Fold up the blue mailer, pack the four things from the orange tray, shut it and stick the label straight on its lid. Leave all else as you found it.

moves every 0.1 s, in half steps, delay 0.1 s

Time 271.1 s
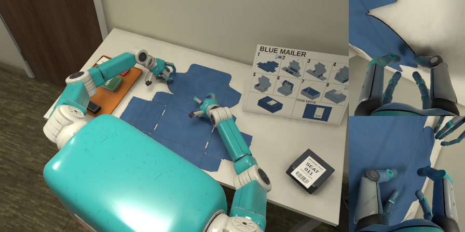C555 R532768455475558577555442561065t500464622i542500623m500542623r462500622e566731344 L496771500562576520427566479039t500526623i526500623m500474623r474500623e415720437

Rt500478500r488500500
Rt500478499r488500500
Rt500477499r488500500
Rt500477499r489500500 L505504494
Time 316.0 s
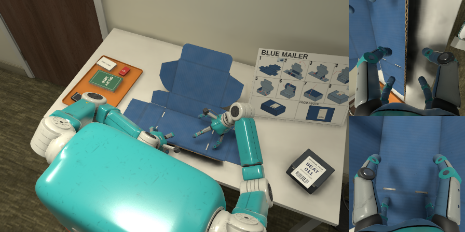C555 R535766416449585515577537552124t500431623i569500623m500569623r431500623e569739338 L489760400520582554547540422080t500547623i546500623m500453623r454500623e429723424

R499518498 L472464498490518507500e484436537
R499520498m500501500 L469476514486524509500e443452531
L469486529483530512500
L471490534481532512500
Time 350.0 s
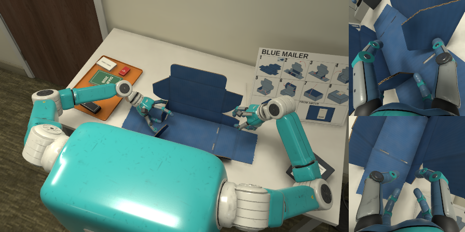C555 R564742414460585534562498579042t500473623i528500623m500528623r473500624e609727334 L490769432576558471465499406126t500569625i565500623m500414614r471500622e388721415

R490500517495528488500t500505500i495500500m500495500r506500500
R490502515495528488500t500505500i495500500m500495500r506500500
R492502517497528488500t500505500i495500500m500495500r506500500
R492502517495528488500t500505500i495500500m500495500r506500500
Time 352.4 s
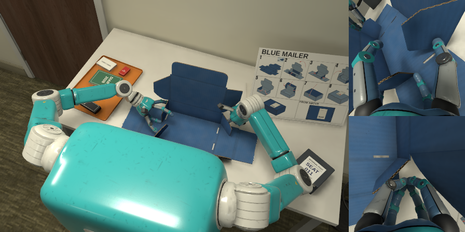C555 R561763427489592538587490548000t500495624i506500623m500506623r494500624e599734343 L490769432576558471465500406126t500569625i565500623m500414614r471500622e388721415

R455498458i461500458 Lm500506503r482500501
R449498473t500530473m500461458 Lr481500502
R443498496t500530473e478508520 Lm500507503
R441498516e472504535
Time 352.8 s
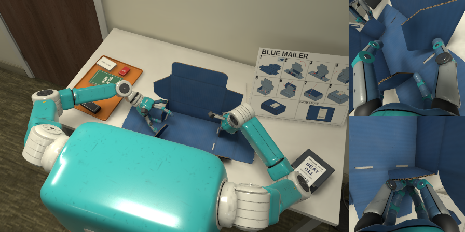C555 R551764419490592538587490548000t500496623i505500623m500505623r495500624e596737343 L490769432576558471465500406126t500569625i565500623m500414614r471500622e387721415

R453498527
R463498532
R478498524t500525479i467500469m500466468r536500466 Lr485500500
Rt500519486i474500479m500473478r529500476 Lr484500500
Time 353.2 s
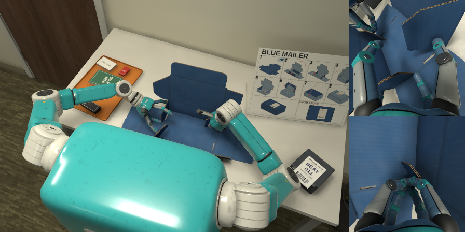C555 R542763425490592538587490549000t500495623i505500623m500505623r495500624e590737350 L490769432576558471465500406126t500569625i565500623m500415614r471500622e388721415

Rt500513491i482500487m500481487r521500485 Lr483500501
Rt500506496i492500495m500491494r511500493 Lr481500502
Rt500503498i497500498m500496497r506500497
R500498502
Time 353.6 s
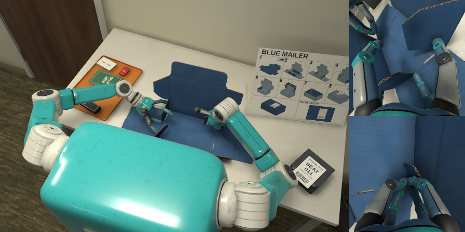C555 R541763425490592538587490549000t500494623i507500623m500506623r494500624e590737350 L490769432576558471465500406126t500569625i565500623m500415614r471500622e388721415

Rt500504497m500495497r506500496
Rt500504497
hold
hold
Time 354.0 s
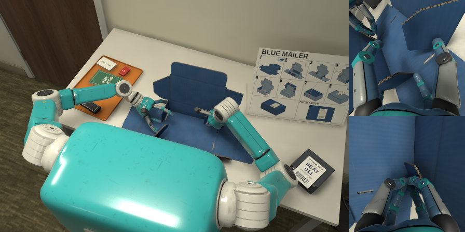C555 R542763425490592538587490549001t500493623i507500623m500507623r493500624e590737350 L490769432576558471465500406126t500569625i565500623m500415614r471500622e388721415

Rm500495497
Rt500504498
Ri496500498r506500497
hold
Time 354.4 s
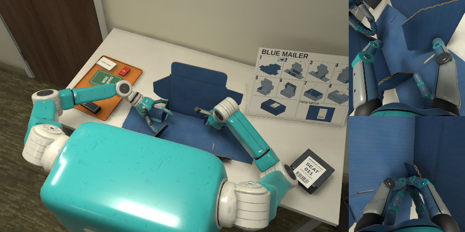C555 R542763425490592538587490549001t500493623i507500623m500507623r493500624e590737350 L490769432576558471465500406126t500569625i565500623m500415614r471500622e388721415

hold
hold
Rt500503497
hold
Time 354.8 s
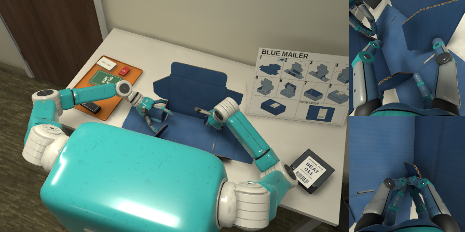C555 R542763425490592538587490549001t500493623i507500623m500507623r493500624e590737350 L490769432576558471465500406126t500569625i565500623m500415614r471500622e388721415

R505476493
R514438482
R520416476500496502500 Lr488500501
R524416479500490504500 Lr483500501
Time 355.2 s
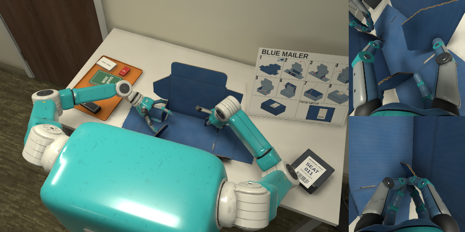C555 R544755423489592538587490549001t500493622i507500623m500507623r493500624e593733351 L490769432576558471465500406126t500569625i565500623m500415614r471500622e388721415

R528438481503482508500 Lr482500501
R530466481503474512500t500499500i499500500m500498500r501500500 Lr481500502
R534484480503470514500
R534488482505468514500m500498500r501500500
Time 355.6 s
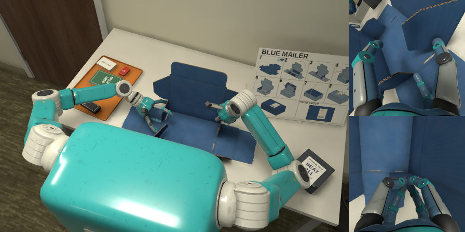C555 R551744418475589537577494564003t500491622i508500624m500508624r492500624e600730345 L490769432576558471465500406126t500569625i565500623m500415614r471500622e388721415

R534488480505468514500i498500500
R534488480505468514500
R534488482505468514500t500496500i500500499m500499498r501500499
R534488480505468514500t500509492i482500486m500481485r520500485
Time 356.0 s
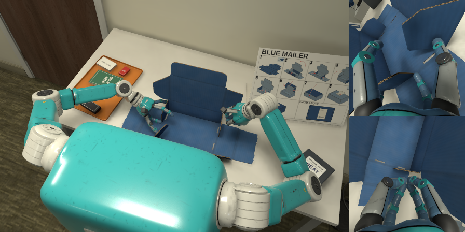C555 R557742414460585534562498578004t500491622i508500624m500508624r492500625e606729337 L490769432576558471465500406126t500569625i565500623m500415614r471500622e388721415

R532488481503468514500t500521483i468500470m500467469r533500469
R532488483503468514500t500526477i464500459m500463458r537500457
R532488483505468514500t500518486i471500472m500469471r530500471
R534488480505468514500t500511492i479500482m500476481r522500481
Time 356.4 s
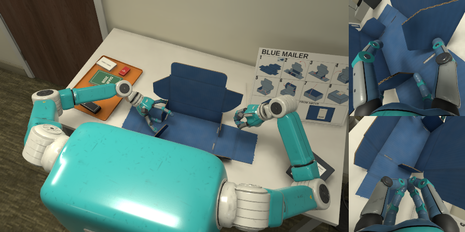C555 R564739409443579524539500592000t500495618i505500621m500506621r496500621e609728332 L490769432576558471465500406126t500569625i565500623m500415614r471500623e388721415

R525490485503476510500t500504497i487500491m500485489r514500490
Rt500498500i496500497m500494496r505500496
Rt500495502i501500500m500499499r500500499
R500498500500500500500m500499499
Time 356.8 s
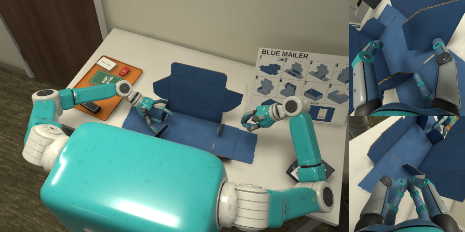C555 R567738407437576519529500596003t500491619i507500621m500507622r494500622e610727332 L490769432576558471465500406126t500569625i565500623m500415614r471500623e388721415

Rr501500499
Rt500506497i490500493m500489492r511500493
Rt500518489i475500479m500474478r525500479
Rt500526479i467500463m500465462r534500462
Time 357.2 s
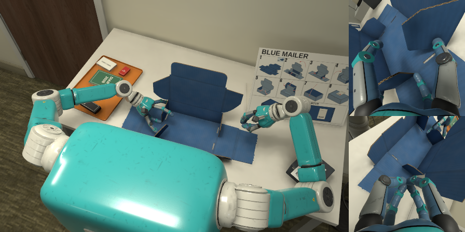C555 R567738407437576519529500596001t500492619i505500620m500507620r495500620e610727331 L490769432576558471465500406126t500569625i565500623m500415614r471500623e388721415

Rt500520485i472500473m500470471r529500471
Rt500513491i480500483m500477481r521500482
Rt500506496i488500492m500485490r513500491
Rt500500499i497500499m500493497r504500498
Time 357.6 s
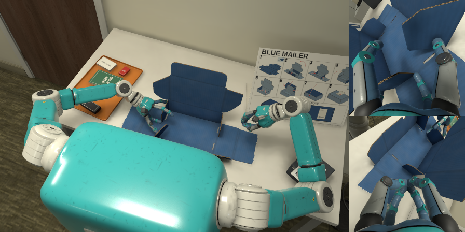C555 R567738407437576519529500596000t500494618i505500619m500506620r495500620e610727331 L490769432576558471465500406126t500569625i565500623m500415614r471500623e388721415

Rt500496502i503500503m500500501r498500502
Rt500496502i503500502
Rt500498501
Rt500503499i497500497m500494496r504500497
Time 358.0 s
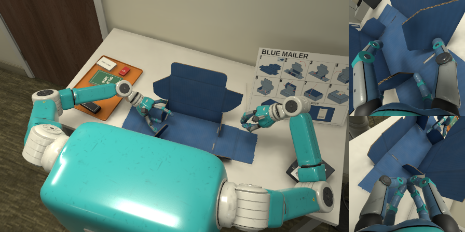C555 R567738407437576519529500596006t500489620i508500622m500508622r492500622e610727331 L490769432576558471465500406126t500569625i565500623m500415614r471500623e388721415

Rt500515491i480500484m500478483r520500483
Rt500525482i469500468m500467467r531500467
Rt500523482i470500469m500468466r530500467
Rt500516488i478500480m500474477r523500478
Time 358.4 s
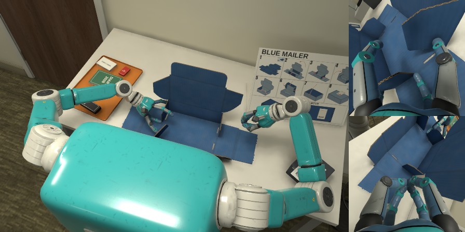C555 R567738407437576519529500596000t500494619i505500618m500506619r495500618e610727331 L490769432576558471465500406126t500569625i565500623m500415614r471500623e388721415

Rt500510493i485500489m500482487r516500488
Rt500503497i493500496m500490494r508500495
Rt500497501i502500502m500499500r499500501
Rt500496502i504500503m500500501r498500502
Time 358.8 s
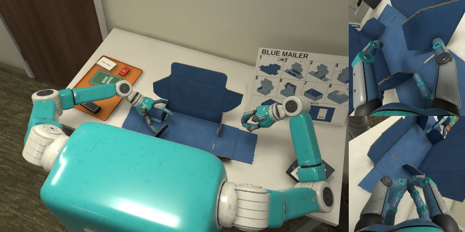C555 R567738407437576519529500596003t500491619i507500620m500508620r493500620e610727331 L490769432576558471465500406126t500569625i565500623m500415614r471500623e388721415

Ri503500502
Ri501500501
Rt500510494i487500490m500484489r514500490
Rt500521485i473500475m500471474r528500475
Rt500526479i468500465m500466463r533500464
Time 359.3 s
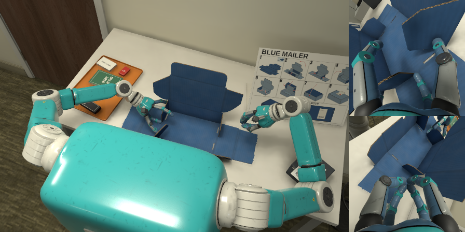C555 R567738407437576519529500596000t500493619i506500618m500506619r494500619e610727331 L490769432576558471465500406126t500569625i565500623m500415614r471500623e388721415

Rt500519486i475500476m500472473r527500474
Rt500512491i481500485m500478483r520500484
Rt500506496i489500493m500486491r513500492
Rt500500499i497500500m500494498r504500499
Rt500495502i503500503m500501502r498500503
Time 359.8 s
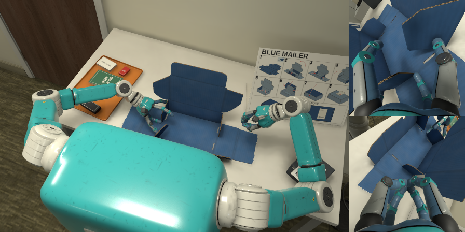C555 R567738407437576519529500596000t500493619i506500619m500506620r494500619e610727331 L490769432576558471465500406126t500569625i565500623m500415614r471500623e388721415

Rm500500501r499500502
Rt500498501
Rt500510495i487500491m500484489r515500490
Rt500521485i473500475m500471473r528500473
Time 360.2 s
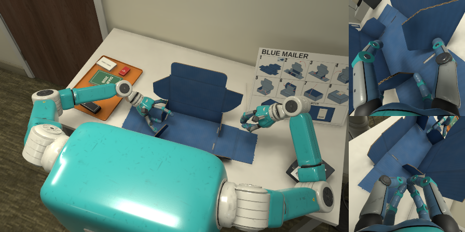C555 R567738407437576519529500596003t500491620i508500620m500507621r493500621e610727331 L490769432576558471465500406126t500569625i565500623m500415614r471500623e388721415

Rt500526479i468500464m500466461r533500462
Rt500519486i475500475m500471472r527500473
Rt500512491i481500484m500478482r520500483
Rt500506496i489500493m500486491r513500492
Rt500500499i497500499m500494497r505500498
Rt500495502i503500503m500501501r498500502
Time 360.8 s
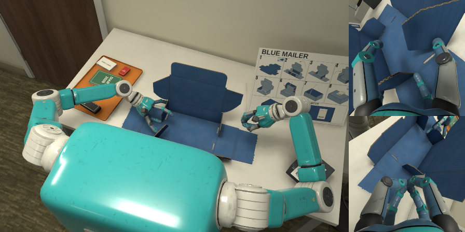C555 R567738407437576519529500596000t500493619i506500618m500506620r495500619e610727331 L490769432576558471465500406126t500569625i565500623m500415614r471500623e388721415

Rr499500501
Rm500499500
Rt500509495i489500492m500486491r513500491
Rt500520487i474500477m500472476r527500477
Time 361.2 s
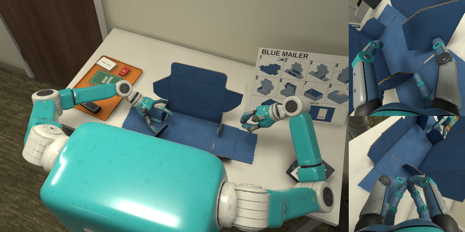C555 R567738407437576519529500596004t500490620i508500620m500508621r493500620e610727331 L490769432576558471465500406126t500569625i565500623m500415614r471500623e388721415

Rt500526479i468500464m500466462r533500463
Rt500519485i474500474m500470471r528500472
Rt500513491i481500484m500477482r521500483
Rt500507495i488500492m500485490r514500491
Rt500500499i496500498m500493497r505500498
Rt500495502i503500503m500501501r498500502
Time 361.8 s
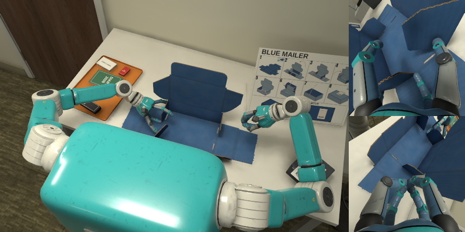C555 R567738407437576519529500596001t500493619i506500618m500507620r495500619e610727331 L490769432576558471465500406126t500569625i565500623m500415614r471500623e388721415

Rm500500501
Rr500500501
Rt500503499i497500498m500494497r505500498
Rt500515491i480500485m500478483r521500484
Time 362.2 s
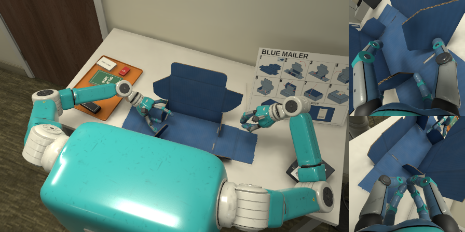C555 R567738407437576519529500596004t500490620i508500620m500508621r494500621e610727331 L490769432576558471465500406126t500569625i565500623m500415614r471500623e388721415

Rt500525482i469500469m500467467r532500468
Rt500525480i469500466m500466463r532500464 E492502
Rt500522481i471500468m500467465r531500466 E470507
Rm500468466 E445512
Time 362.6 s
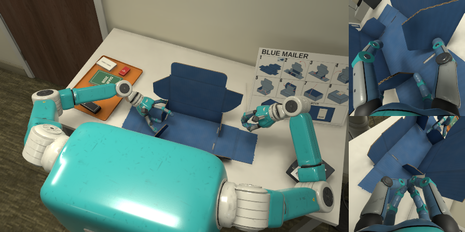C555 R567738407437576519529500596000t500494619i505500618m500506619r496500618e610727331 L490769432576558471465500406126t500569625i565500623m500415614r471500623e388721415

Rt500521481 E432515
Rt500520481i471500469r530500467 E440513
hold
Rt500519481i472500469r529500467
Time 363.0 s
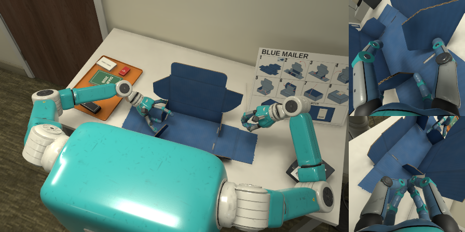C555 R567738407437576519529500596000t500494618i505500618m500506619r496500618e610727331 L490769432576558471465500406126t500569625i565500623m500415614r471500623e388721415

Rt500518482
hold
Rr530500468
Rm500468467
hold
Rt500516486i473500473m500470471r528500472
Rt500511491i479500482m500476480r522500481 Lt500506498m500499500r492500500
Rt500506496i486500490m500483488r516500489 Lt500518491m500496498r487500499
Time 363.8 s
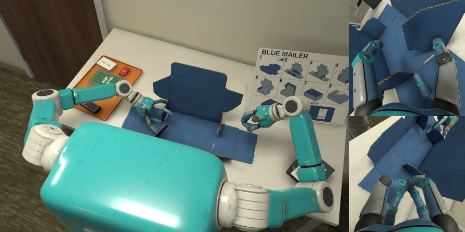C555 R567738407437576519529500596000t500494617i505500617m500506619r496500618e610727331 L490769432576558471465500406126t500569625i565500623m500415614r471500623e388721415

Rt500501500i494500497m500491496r508500496 Lt500527483m500494497r487500499
Rt500495503i502500503m500500502r499500502 Lt500524482m500494497r485500501
Ri503500502m500500501 Lm500495497r481500502
Ri502500502r499500501 Lt500507493
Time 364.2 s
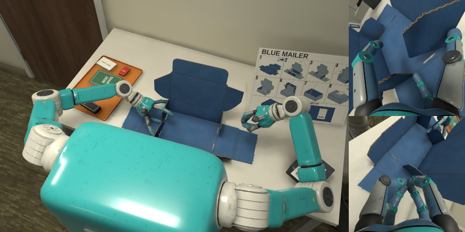C555 R567738407437576519529500596005t500490619i507500620m500508621r494500620e610727331 L490769432576558471465500406126t500596608i565500623m500408611r473500620e388721415

Rt500503499i495500498m500492496r506500497 Lt500501499m500502501
Rt500516491i479500484m500477482r521500483 Lt500499502m500506503
Rt500525482i469500467m500466465r532500466 Lt500498502
hold
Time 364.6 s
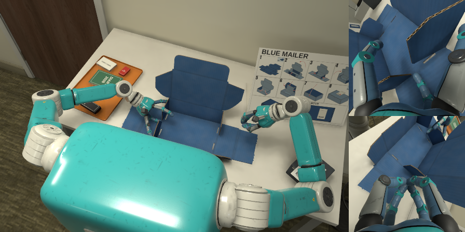C555 R567738407437576519529500596001t500493618i505500619m500507620r496500619e610727331 L490769432576558471465500406126t500599606i565500623m500410611r472500620e388721415

Rt500516489i478500479m500474477r524500478
Rt500509494i485500488m500481486r517500487
Rt500503498i493500496m500489494r509500495
Rt500497501i501500501m500498500r500500501
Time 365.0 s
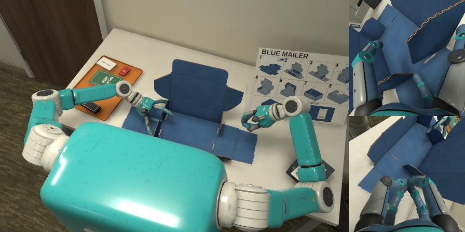C555 R567738407437576519529500596001t500493619i505500618m500507620r495500619e610727331 L490769432576558471465500406126t500597607i565500623m500412612r472500620e387721415

Rt500496502i503500502m500500501r499500502
R492500492497500493500t500493502i506500503m500503501r495500502 L497506499
R480502474492500477500t500480504i521500506m500519504r479500505 L497496499
R472502462490500467500t500467503i537500504m500537503r461500503 L487488501
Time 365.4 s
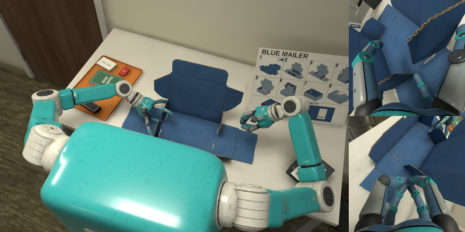C555 R565739404446583516529500596024t500479623i517500623m500517624r485500623e611726331 L490768432576558471465500406126t500597607i565500623m500412613r467500621e387721415

R468504457488500464500t500467501i539500501m500539501r459500501 L470488507t500500501m500499500r493500502
R468504457488502464500i527500498m500528498r471500498e515468513 L455490513m500498499r495500502
R468504457488502464500t500491499i513500498m500513498r486500498e521450519 L448490516m500497499r500500502
R468504457488500464500i504500499r496500499e521440528 L443484519t500500499m500496498r502500500
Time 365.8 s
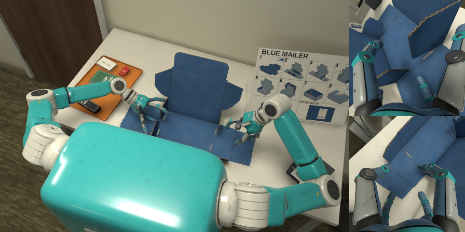C555 R560741396468594510530500595083t500452623i548500623m500548624r452500623e614718334 L482766434576558471464500407126t500597607i565500623m500410612r460500623e381719413

R466504458488500464500m500500499e511440541 L436472519m500494497r504500500
R475504467491500474500t500501500i499500500r501500500e505454535 L448472516m500494496
R488500483494500487500 L475484507t500501499
L496496500m500497498
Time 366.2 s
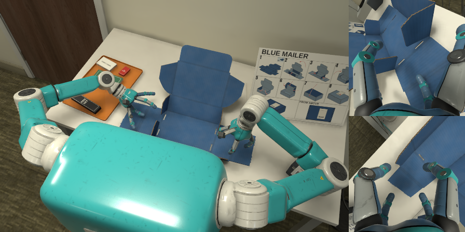C555 R555742389487599504530500595082t500452623i548500623m500548623r451500623e616709341 L472762437576558470464500407126t500598606i565500623m500404608r463500623e375715411

Rm500499500r501500500 Lt500500499m500498498
Ri499500500r501500500
R499498498
Rt500501500i499500500r502500500
R500498496m500499500 L499496498t500501499
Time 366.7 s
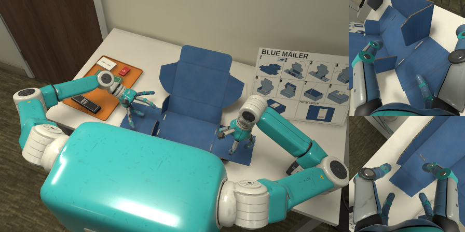C555 R556742389487599504530500595081t500453623i548500623m500547623r452500623e616709341 L472762438576558470464500407126t500597606i565500623m500402607r463500623e375716411

Rr501500500
hold
hold
L499500498499490512500t500486510i504500500m500525515r475500501
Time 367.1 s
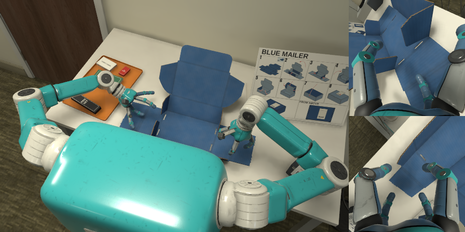C555 R556742388487599504530500595080t500453623i547500623m500547623r453500623e616709341 L472762438576558471465499406126t500597606i565500623m500402607r463500623e375715411

L497502497500482524500t500473517m500529517r467500500
L497502497499478529500t500474516r471500499
L498504496498476529500
L499504498498476529500
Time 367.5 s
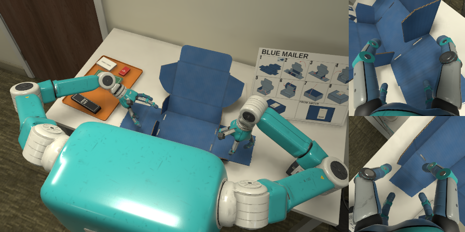C555 R556742388487599504530500595080t500453623i547500623m500547623r453500623e616709341 L472763437566573482482492402126t500570623i569500623m500430623r435500624e374708414

L497504499498478529500r495500498
L497504499499478529500r495500498
L498504496499476529500r496500499
L498502496498476529500r499500500e528470523
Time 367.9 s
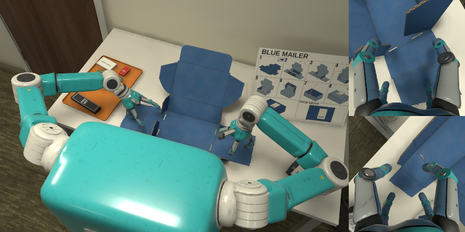C555 R556742388487599504530500595080t500453623i547500623m500547623r453500623e616709341 L471765438551586491501489401125t500569624i569500623m500431623r429500623e377701418

L499502498498476529500
L499504498498478531500
L499506498498478531500r501500500
L497504499499476529500
